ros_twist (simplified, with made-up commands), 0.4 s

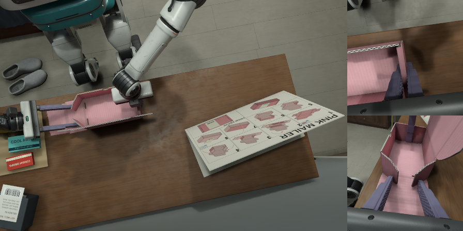R 448 -109 22, 8 86 -50, 100 -8 0, 59. L 469 145 18, 1 0 -100, 9 100 0, 9. Camera 705 211 997, -15 5 -99, 29 96 0

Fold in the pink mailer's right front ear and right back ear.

right_twist: {linear: {x: 0.007, y: 0.074, z: 0.006}, angular: {x: 0.01, y: 0.00, z: -0.01}}
right_gripper: {position: 0.036}
left_twist: {linear: {x: 0.000, y: 0.000, z: 0.000}, angular: {x: 0.00, y: 0.00, z: 0.00}}
left_gripper: {position: 0.007}
